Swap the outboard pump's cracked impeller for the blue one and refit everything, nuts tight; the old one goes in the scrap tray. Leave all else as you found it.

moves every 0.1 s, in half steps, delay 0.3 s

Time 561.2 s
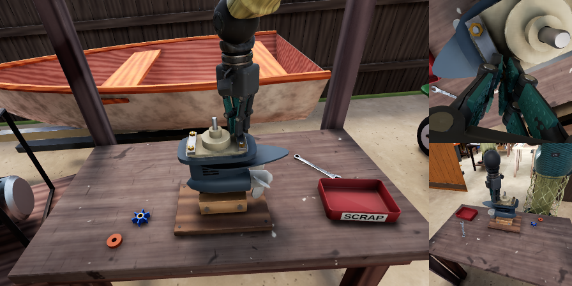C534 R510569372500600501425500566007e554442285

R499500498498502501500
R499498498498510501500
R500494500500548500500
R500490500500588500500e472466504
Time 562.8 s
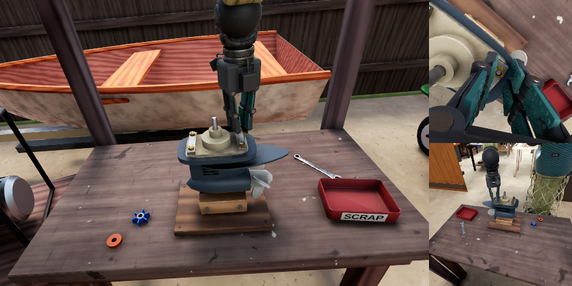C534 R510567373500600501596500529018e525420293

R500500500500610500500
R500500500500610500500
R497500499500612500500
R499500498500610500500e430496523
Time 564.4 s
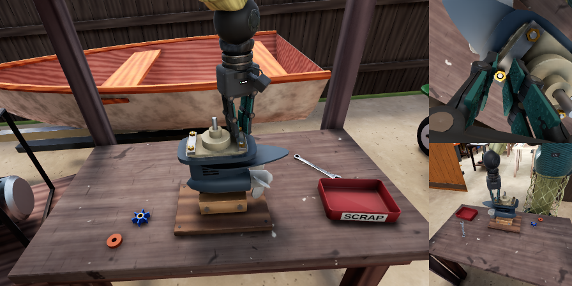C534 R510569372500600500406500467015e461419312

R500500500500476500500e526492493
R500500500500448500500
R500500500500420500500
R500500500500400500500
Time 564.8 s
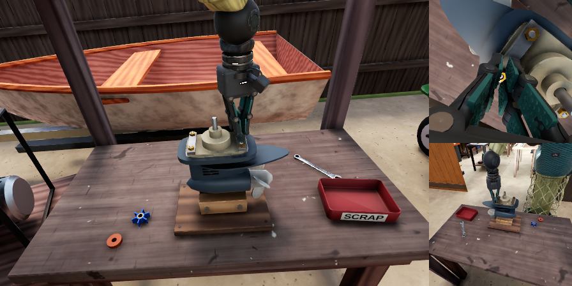C534 R510570372500600500406500466007e460420312

R498500501500392500500
R498500501500390500500
R498500501500388500500
R498500501500388500500e587494475
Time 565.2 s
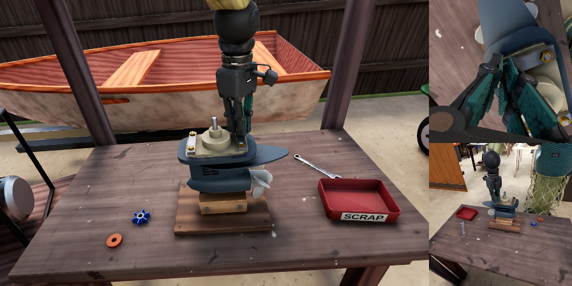C534 R510570372501600500444501417007e472416309

R498498501500390500500
R498498501501392502500
R498498501498392501500
R498498501500390500500
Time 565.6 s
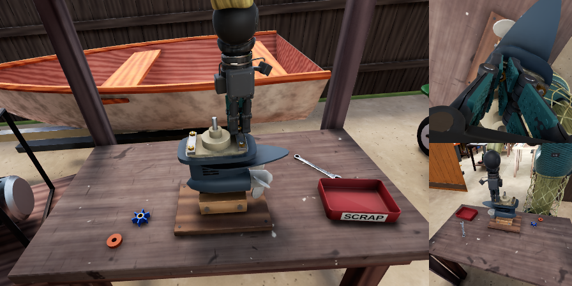C534 R510570372501600501526500403007e488414305

R498498501500390500500
R498498501500390500500
R498498501501390502500e589524471
R498498501498390501500
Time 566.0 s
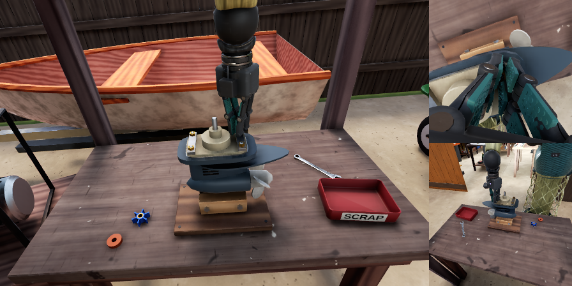C534 R510570372501600501589500454007e504415300

R498498501498390501500
R498498501501390502500e582538470
R498498501501390502500
R498498501500390500500
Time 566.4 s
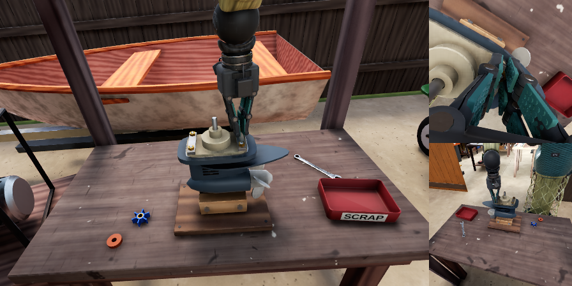C534 R510570372501600500594499535007e521420296

R498496501500390500500e569544476
R498496501500390500500
R498496501500390500500
R498496501500390500500
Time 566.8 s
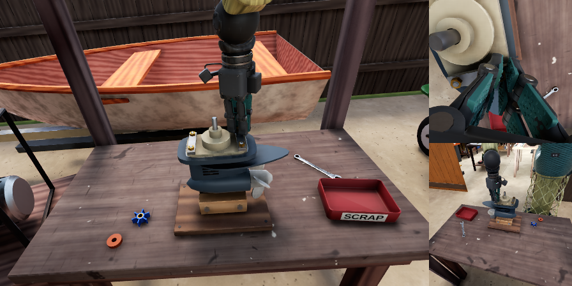C534 R510570372501600501537499593007e537428291

R498496501500390500500e549546482
R498496501500398500500
R498496501500436500500
hold
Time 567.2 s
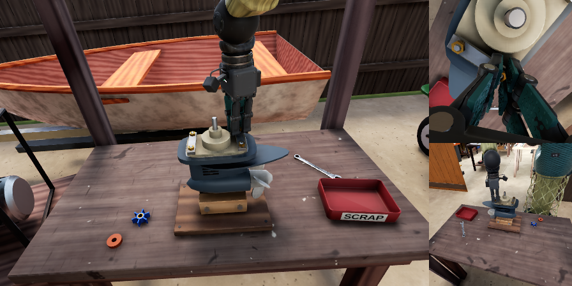C534 R510570372501600501456500590007e549437287

hold
hold
R498496501500500500511
hold
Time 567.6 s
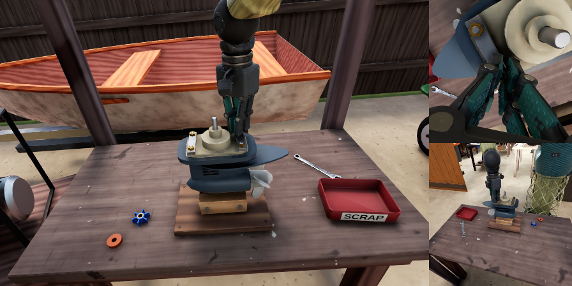C534 R510570372500600501425500566007e554443285

R498496501500502500500
hold
R499498498500526500500
R500492500500570500500
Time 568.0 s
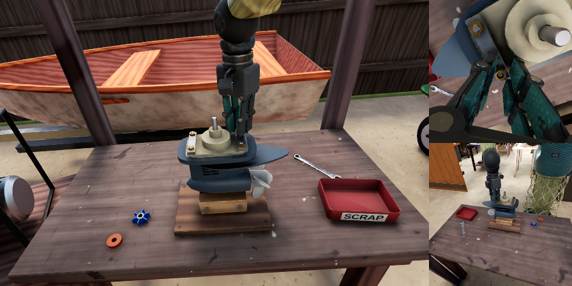C534 R510569373500600501425499566018e554443285

R500486500500600500500e467462507
R499486498498610501500e464460509
R500492500500610500500e457458513
R501496502500612500500
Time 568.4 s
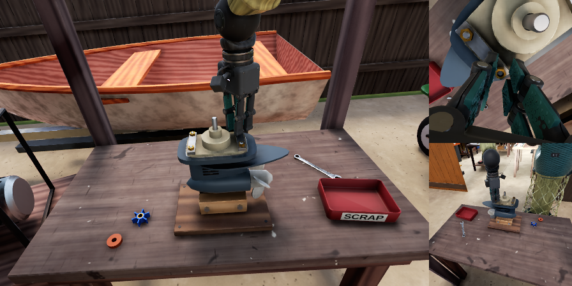C534 R510568373500600501452499588018e552439285

R500498500500612500500
R497498499500610500500
R497498499500610500500
R500500500500610500500e436466522
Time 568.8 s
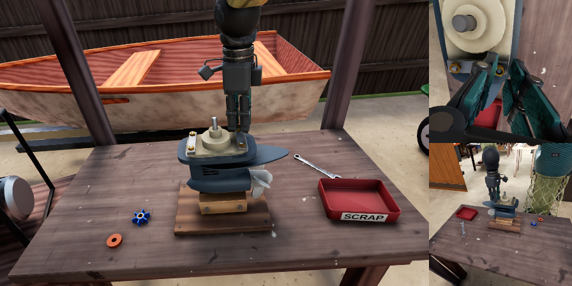C534 R510567373500600501533499594018e543431287

R501500502500610500500
R500500500500610500500
R497500499500610500500
R497498499500610500500
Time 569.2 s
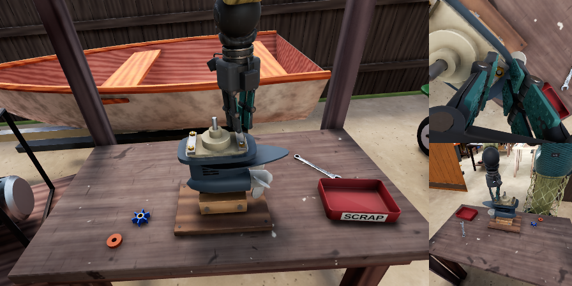C534 R510567373500600501592500539018e528422292

R500498500500610500500
R500500500500608500500e429486521
R500500500500610500500
R500500500500610500500
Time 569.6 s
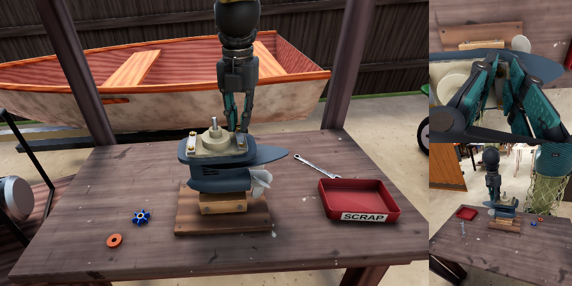C534 R510567373500600501591500458018e511415297

R500500500500610500500
R499500498500610500500
R499502498500608500500
R497504499500608500500e430508523
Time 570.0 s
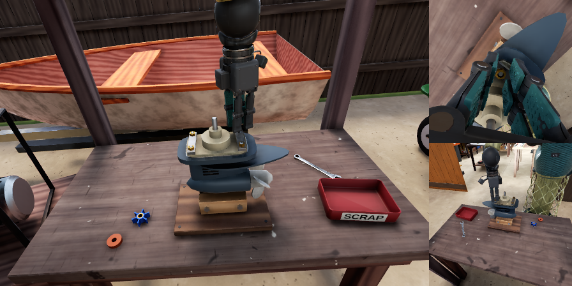C534 R510567373500600501529501404018e495413302

R497508499500610500500
R499510498500610500500
R497510499500598500500
R497508499500576500500
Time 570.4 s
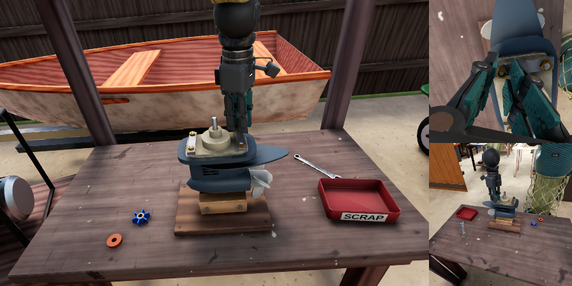C534 R510567372500600500449500414018e478414306

R499506498500550500482
R499502498500522500500
hold
R500500500
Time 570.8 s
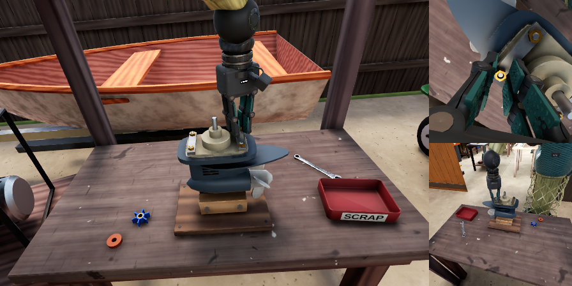C534 R510569372500600500407500464018e464418311

hold
hold
R500500500500486500500
R500500500500464500500
R498500501500436500500
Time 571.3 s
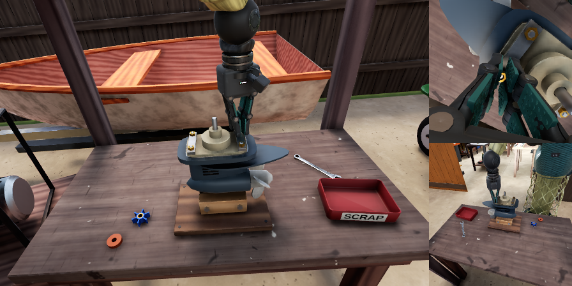C534 R510570372500600500405500469007e462419312

R498500501500408500500
R498500501500394500500
R498498501500390500500e585484476
R498498501500388500500
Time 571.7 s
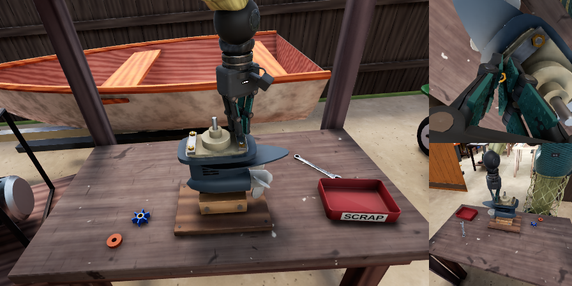C534 R510570372500600500417500445007e467418311

R498498501501388502500
R498498501501390502500
R498498501500392500500
R498498501500390500500
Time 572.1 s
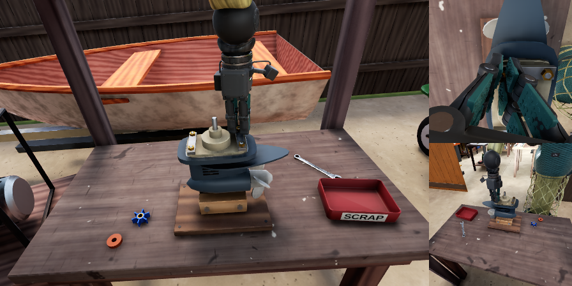C534 R510570372501600500483501401007e483415306

R498498501500390500500
R498498501500388500500e586514473
R498498501500390500500
R498498501500390500500
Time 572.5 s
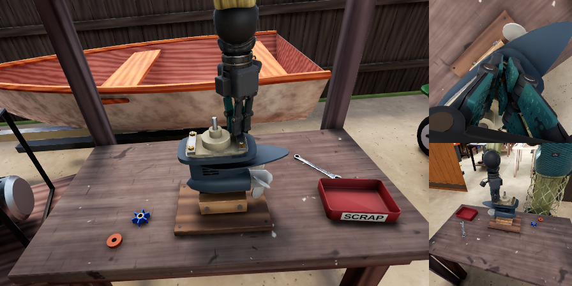C534 R510570372501600501562500421007e499415302

R498498501500390500500
R498498501498390501500
R498496501498390501500e583538472
R498496501500390500500
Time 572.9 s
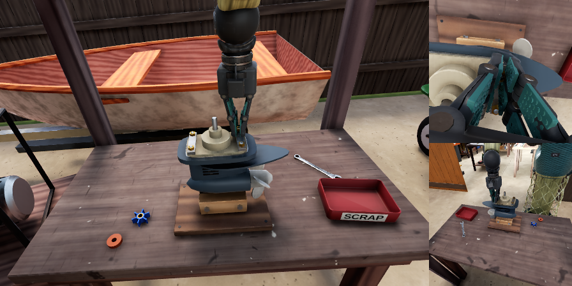C534 R510570372501600501600499494007e516418297

R498496501501390502500
R498496501500390500500
R498496501500390500500e563544477
R498496501500390500500
